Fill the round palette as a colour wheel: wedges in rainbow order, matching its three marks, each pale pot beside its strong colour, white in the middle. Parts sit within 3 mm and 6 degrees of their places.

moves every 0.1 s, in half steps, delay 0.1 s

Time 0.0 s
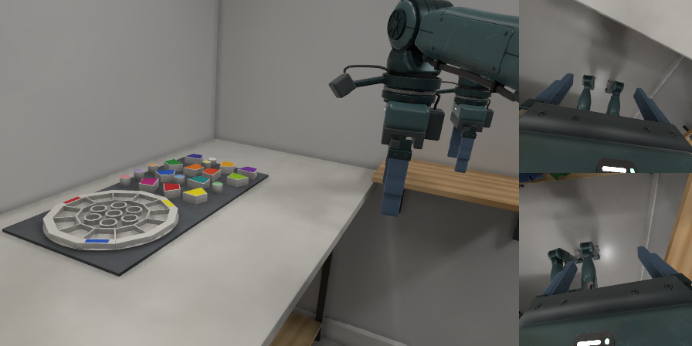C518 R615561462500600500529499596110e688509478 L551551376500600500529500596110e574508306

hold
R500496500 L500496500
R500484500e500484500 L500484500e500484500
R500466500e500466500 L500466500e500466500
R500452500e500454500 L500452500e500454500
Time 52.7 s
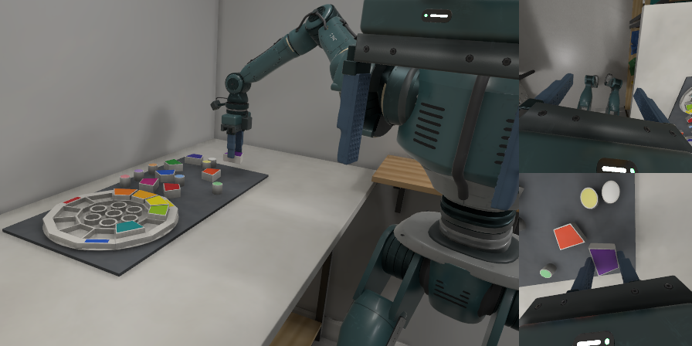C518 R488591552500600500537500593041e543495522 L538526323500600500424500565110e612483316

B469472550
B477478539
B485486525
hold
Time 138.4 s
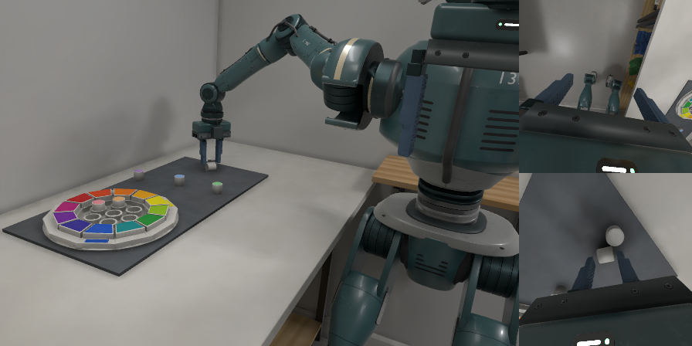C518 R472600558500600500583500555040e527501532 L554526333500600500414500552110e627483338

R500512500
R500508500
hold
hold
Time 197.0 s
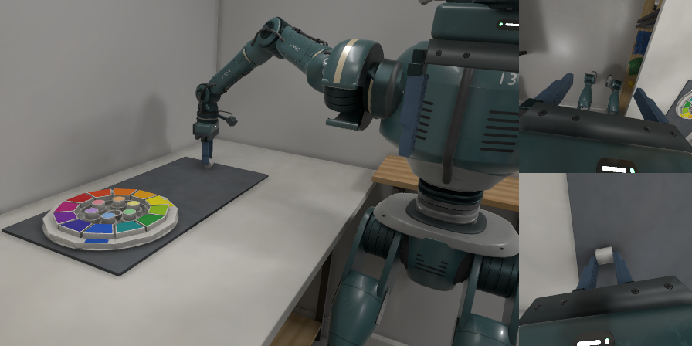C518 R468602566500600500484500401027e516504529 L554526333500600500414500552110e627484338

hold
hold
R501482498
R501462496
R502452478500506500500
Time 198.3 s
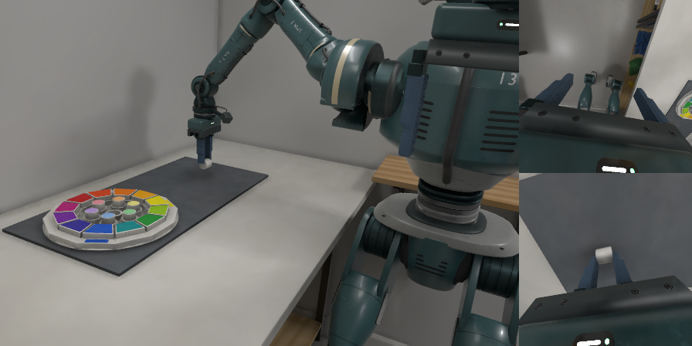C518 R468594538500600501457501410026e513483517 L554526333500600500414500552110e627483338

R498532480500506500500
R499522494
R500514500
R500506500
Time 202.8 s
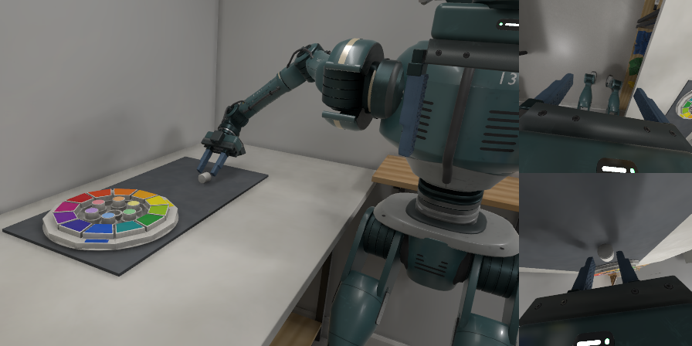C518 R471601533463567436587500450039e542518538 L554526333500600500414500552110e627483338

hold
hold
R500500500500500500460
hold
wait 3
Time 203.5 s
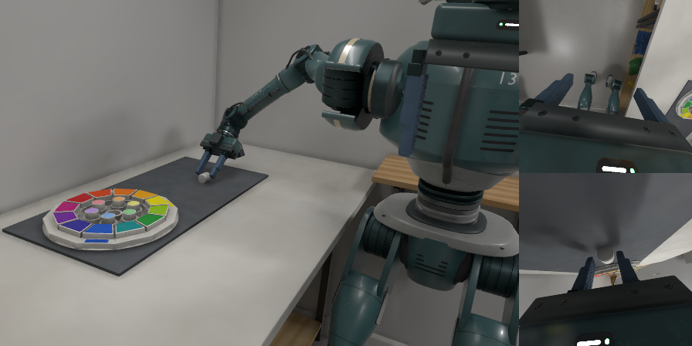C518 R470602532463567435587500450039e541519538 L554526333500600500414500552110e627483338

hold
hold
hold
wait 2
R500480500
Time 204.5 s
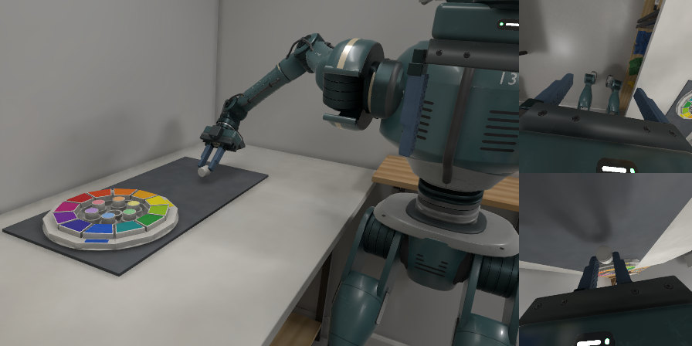C518 R471597533465572440587500450026e541512538 L554526333500600500414500552110e627483338

R503502500552500470500
R504504501559500465500
R506504502560500463500
R505504504561500464500e391432409
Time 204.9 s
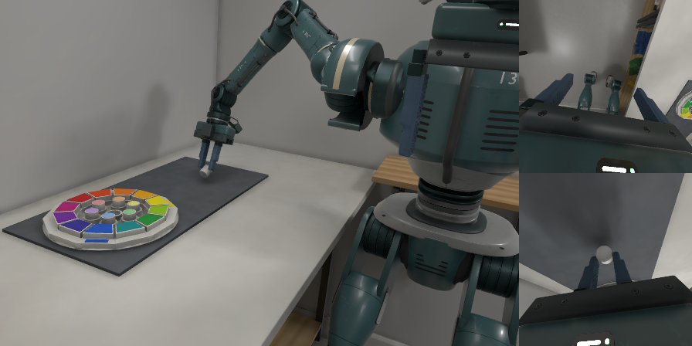C518 R470597533484595472587500450026e526491528 L554526333500600500414500552110e627483338

R506504505561498464500e395454404
R506502505561500464500e396474397
R506500505560500463500e400496398
R505500507560500463500e411516406
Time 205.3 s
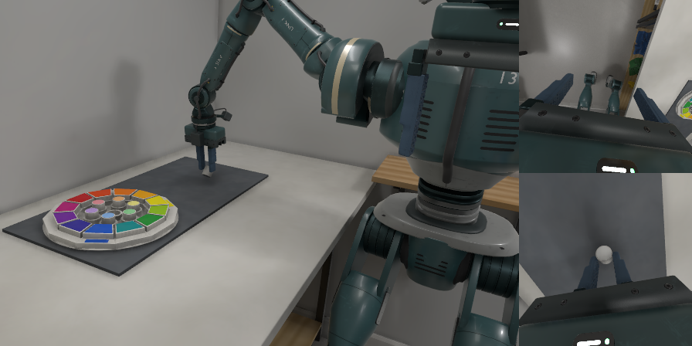C518 R470597532509598515587500450026e504480508 L554526333500600500414500552110e627483338

R504498508560500466500e419534415
R501502508554500471500e433544434
R501508506543500478500
R500516503527500486500
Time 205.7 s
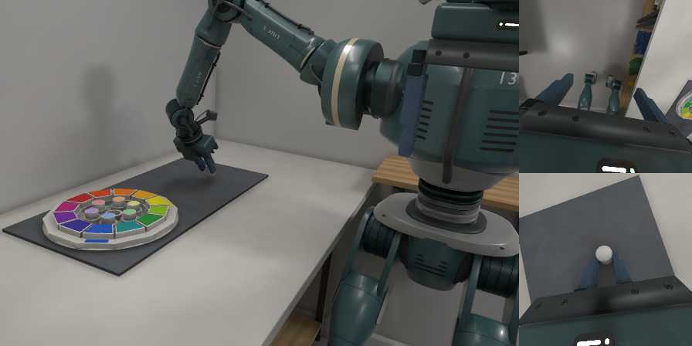C518 R470597533530581551587499450026e487486490 L554526333500600500414500552110e627483338

R502522501513500493500
R500520500
R500516500
hold
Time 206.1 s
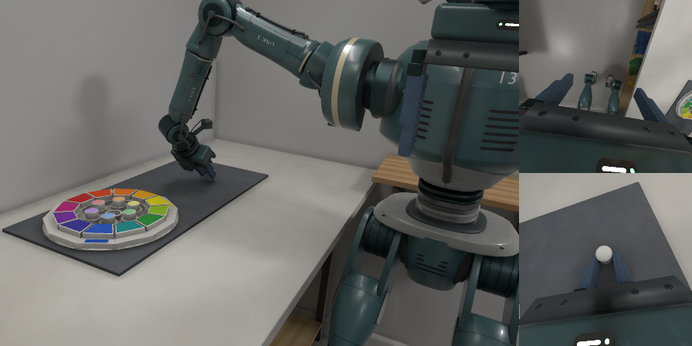C518 R471602533534574558587500450026e482494488 L554526333500600500414500552110e627483338

R500502500500500500514
hold
hold
hold
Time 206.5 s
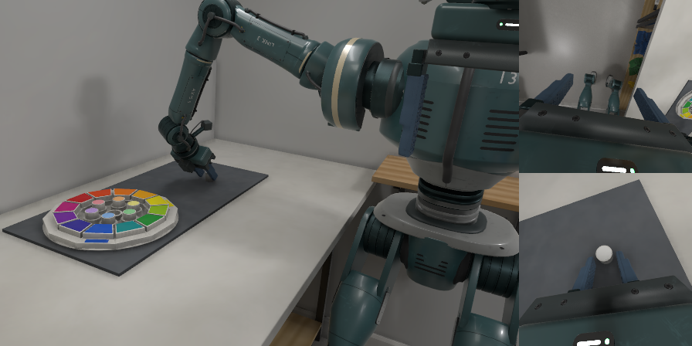C518 R471602533534574558587500450040e482495488 L554526333500600500414500552110e627483338

R498498499
R495488493
R491474485
R488458480
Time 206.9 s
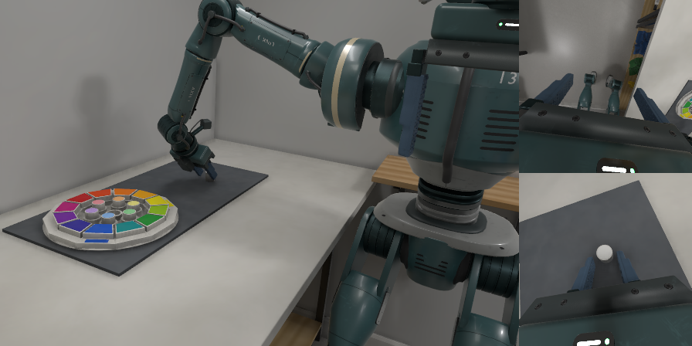C518 R470601532534574558587500450040e482494488 L554526333500600500414500552110e627483338

R486452479
R491468485
hold
R500500500
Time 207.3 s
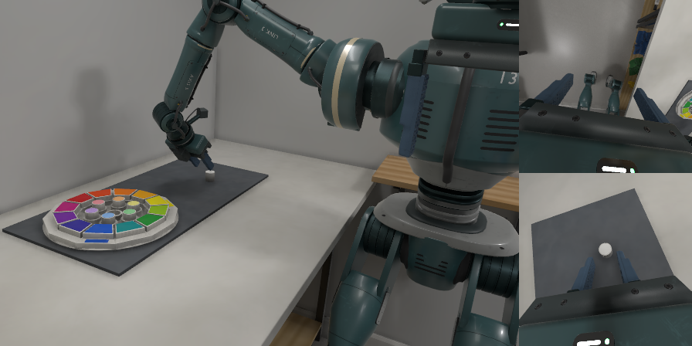C518 R468593528534574558587500450040e485488486 L554526333500600500414500552110e627483338

hold
R500500500499500502500
R502502501493500505500
R502504504484500510500
R505506507469500516500
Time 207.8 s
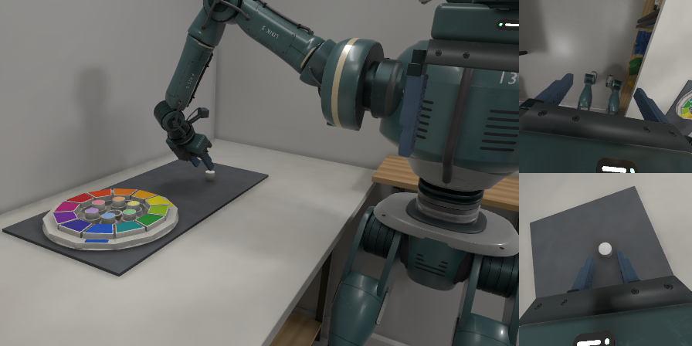C518 R468593529532577556587500450040e485487486 L554526333500600500414500552110e627483338

R505508507456502524497
R504510508448502530500
R504508508445500533500e582480590
R504506508450500531500e589494594
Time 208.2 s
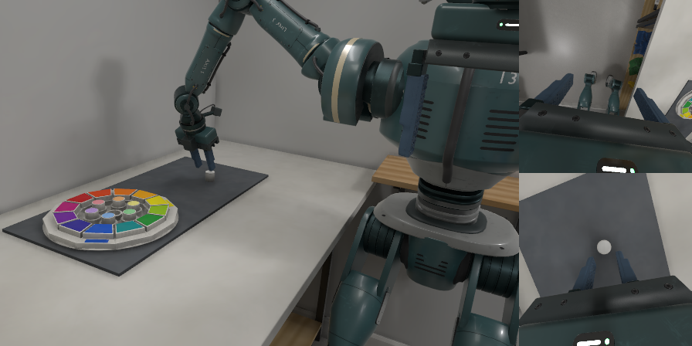C518 R469595531516595528586500450037e495481497 L554526333500600500414500552110e627483338

R502504507456500526500e587510590
R502504504469500516500
R502502501483498509500
R500502500
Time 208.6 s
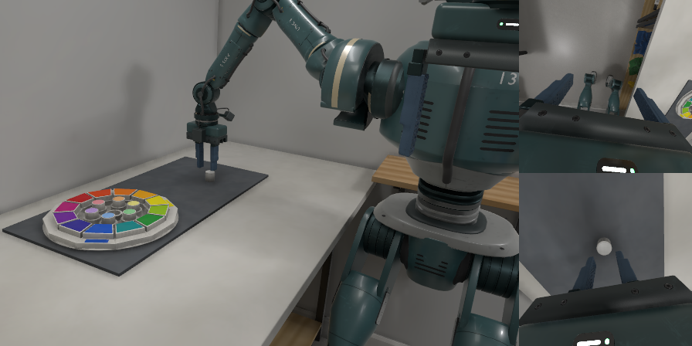C518 R470596533501600501586500450037e511481515 L554526333500600500414500552110e627484338

R498504499
hold
hold
R500500500
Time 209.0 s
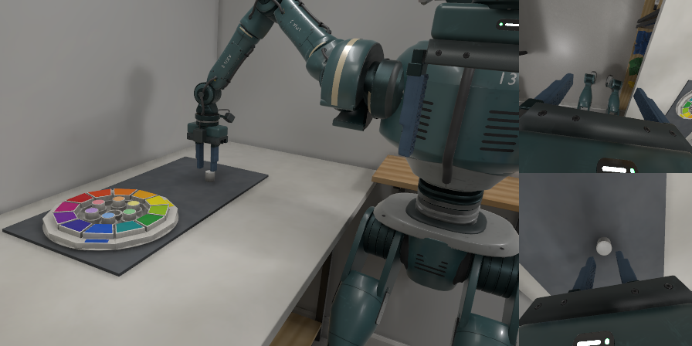C518 R470596533500600500587500450037e513482516 L554526333500600500414500552110e627483338

hold
R502502501
R505504509
R510508516
R510514516
R505518509
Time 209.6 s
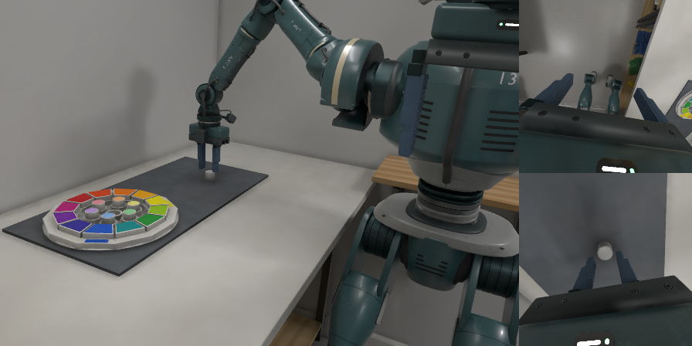C518 R472598535500600500587500450037e513483517 L554526333500600500414500552110e627483338

R502522504
R502520501500500500463
R500512500
hold
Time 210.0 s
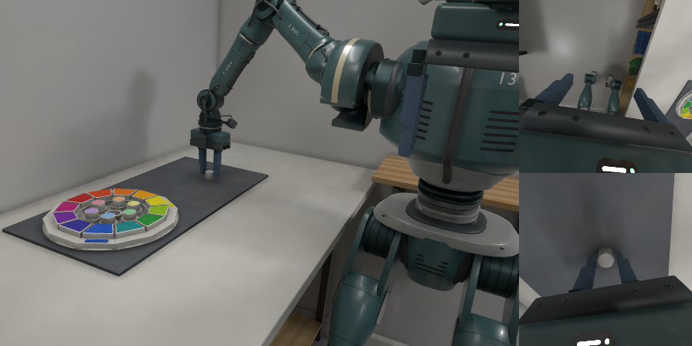C518 R472602536500600500587500450033e512486519 L554526333500600500414500552110e627483338

hold
hold
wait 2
R502480501
R498458499
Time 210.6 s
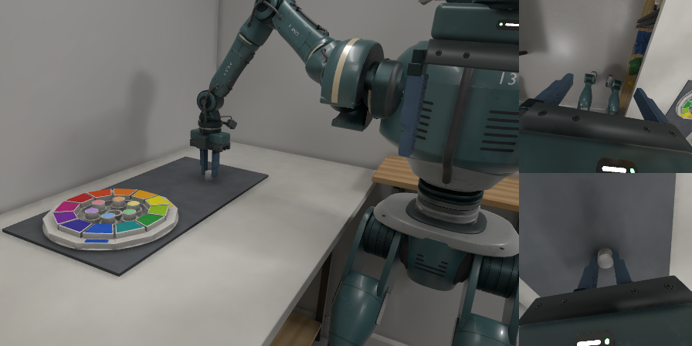C518 R472602536500600500587500450026e512486519 L554526333500600500414500552110e627483338

R492448488502502501500
R484454469
R466468443502500501500
R451480417502500504500
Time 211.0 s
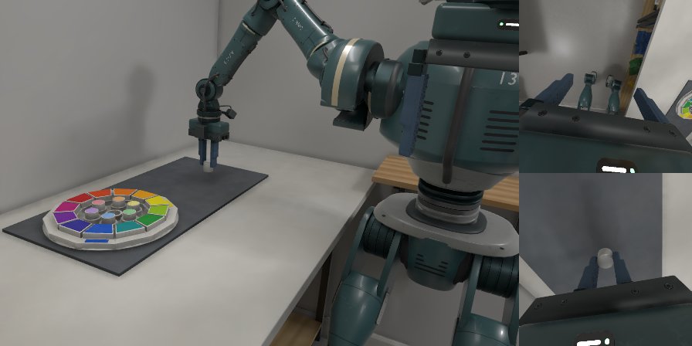C518 R470593533499600501586501450026e514480515 L554526333500600500414500552110e627483338

R440492399503502505500
R437498393502502507500
R435502392502502507500
R435502392502502507500
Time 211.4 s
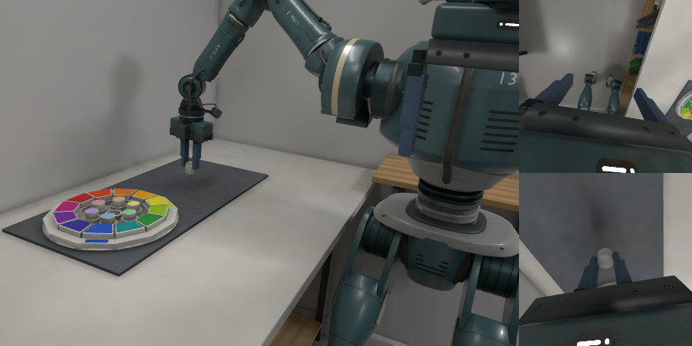C518 R459590513496600503586505449026e506476505 L554526333500600500414500552110e627483338

R435500392502502507500
R434500394502502507500
R434500394504502508500
R434500394
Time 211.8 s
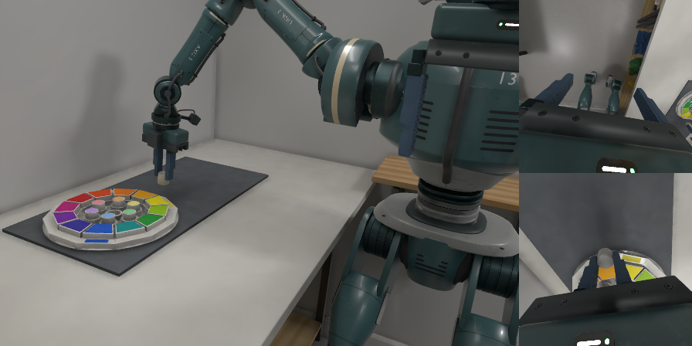C518 R445590490491600505585510448026e495476492 L554526333500600500414500552110e627483338

R434500394502500507500e459516426
R436502398502502507500
R446510414502502507500
R460518438502500504500
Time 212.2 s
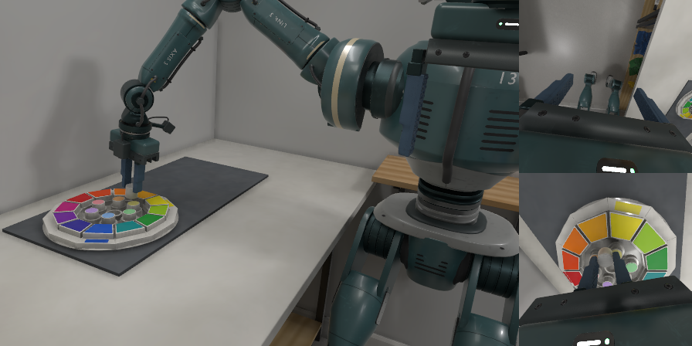C518 R432591467487599507584515448026e486480476 L554526333500600500414500552110e627483338

R477522464500500503500
R491520485
R497514498
R499508502
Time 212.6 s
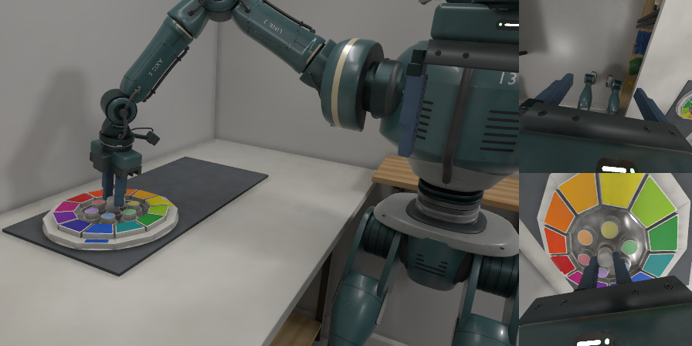C518 R426595458485599508584517448026e482485470 L554526333500600500414500552110e627483338

hold
hold
hold
R500502503502500501500
R499504507503500502500
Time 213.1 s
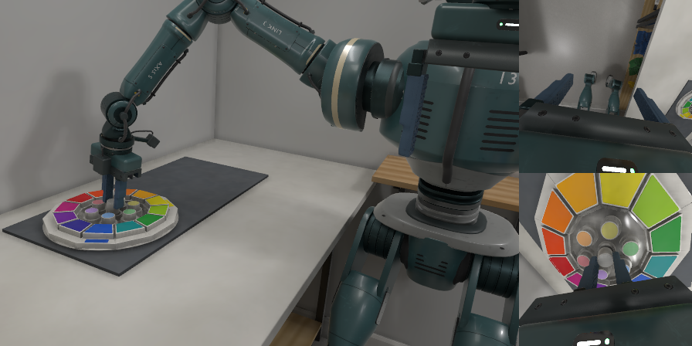C518 R426596458485599508584517448026e482486470 L554526333500600500414500552110e627483338

R501508506
R500508503
R503508500
R504510498497500495500
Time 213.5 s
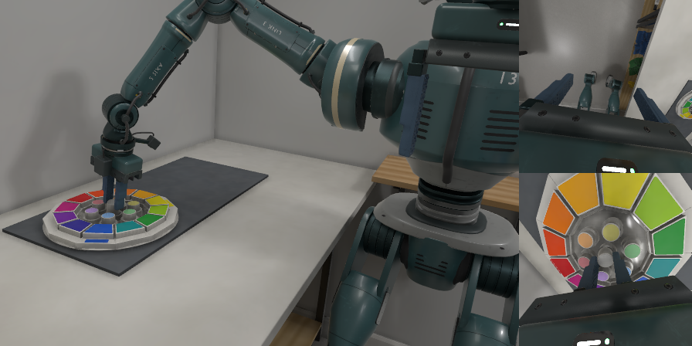C518 R426597459484598509583519448026e481486468 L554526333500600500414500552110e627483338

R504514498490500484500
R499518502484500475500
R496526502488500480500
R499534502
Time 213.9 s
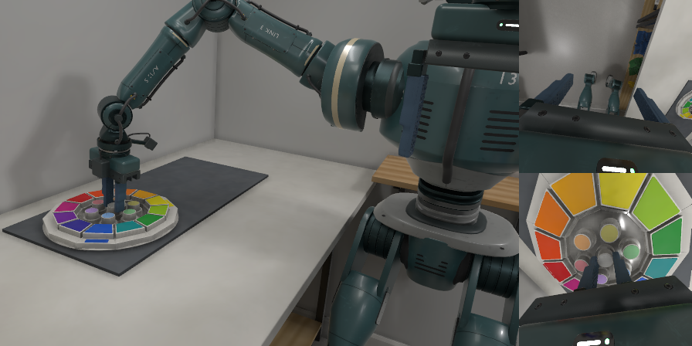C518 R426599459494600503585507447026e480492475 L554526333500600500414500552110e627483338

R499532502498500499500
R499530502
R500524503
hold
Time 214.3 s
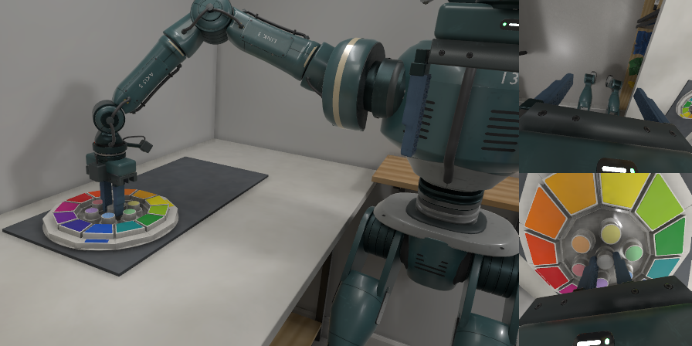C518 R426602459498600500585502447027e478496478 L554526333500600500414500552110e627483338

R500520503
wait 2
R502512501
R502504501500500500500
R500502500
R500500500500500500510
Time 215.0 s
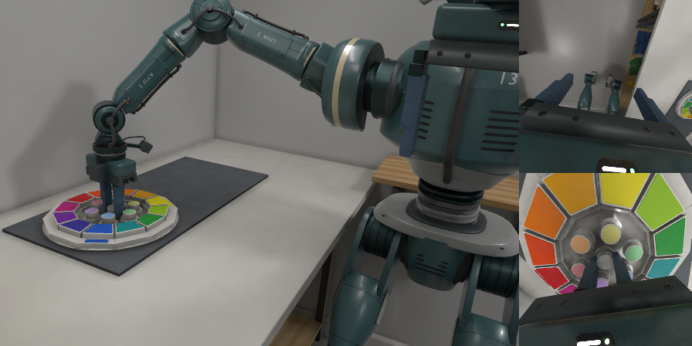C518 R426602459498600500585502447026e478496478 L554526333500600500414500552110e627483338

R500500500500500500507
hold
hold
R501494498
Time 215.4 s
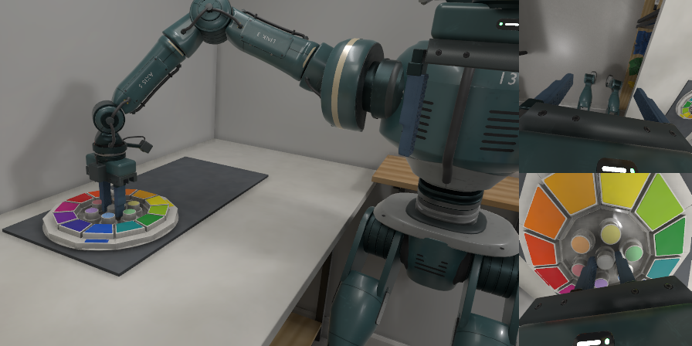C518 R426602459498600500585502447033e478496478 L554526333500600500414500552110e627483338

R501460498500500497500
R501424498498500496519
R510406497
R522410497501500498537
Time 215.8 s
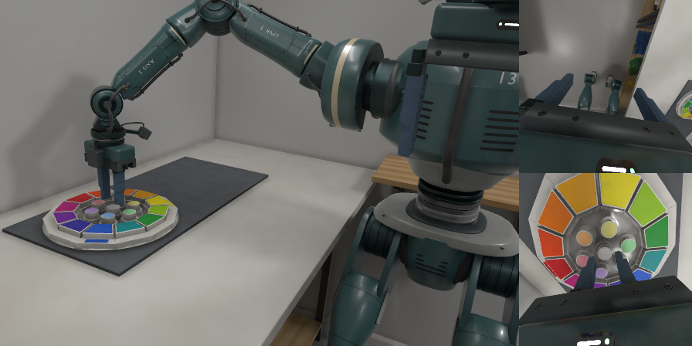C518 R426591458500600499585500447039e481491479 L554526333500600500414500552110e627483338

R539418495
R553428494501500498538e550428499
R563440491
R561452490500500500539e549448509
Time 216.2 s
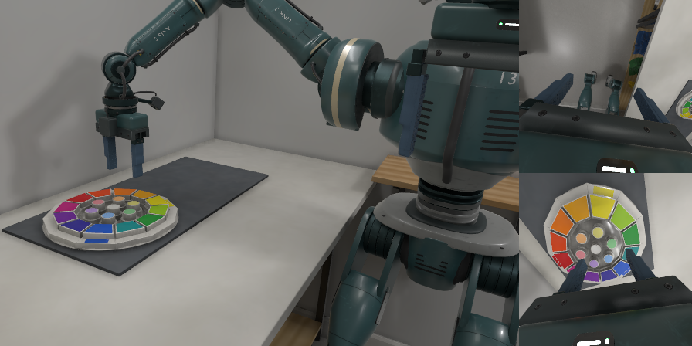C518 R435574458500600500585500447075e490477480 L554526333500600500414500552110e627483338

R546468493e536468519
R528480497e522484517
R514492498
hold
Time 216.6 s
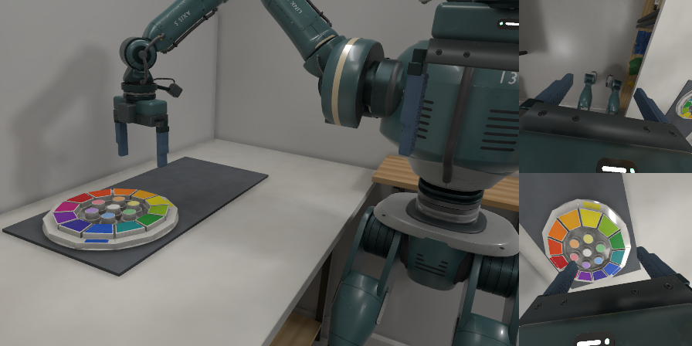C518 R444568456499600500585500447110e498469483 L554526333500600500414500552110e627483338

hold
R500500500
hold
hold
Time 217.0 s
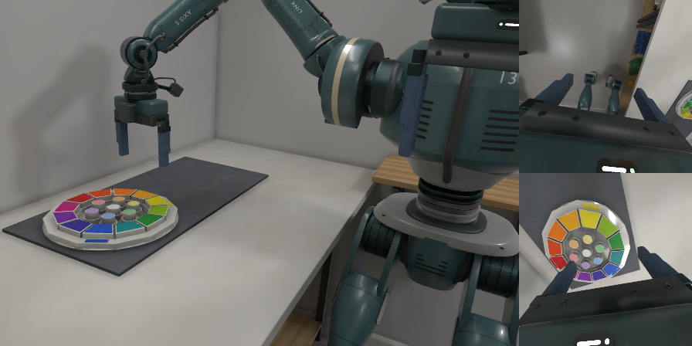C518 R444568456500600500585500447110e498468483 L554526333500600500414500552110e627483338

hold
hold
hold
hold
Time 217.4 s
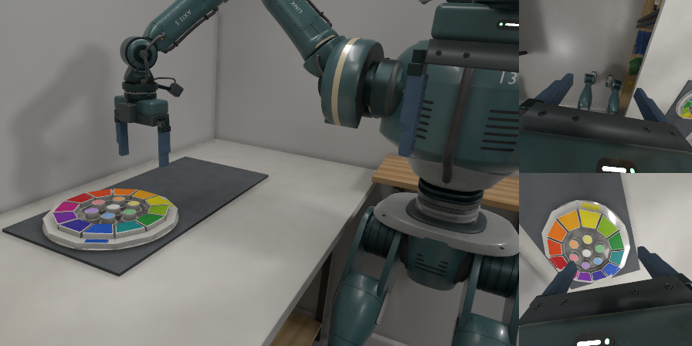C518 R444568456500600500585500447110e498468483 L554526333500600500414500552110e627483338

done
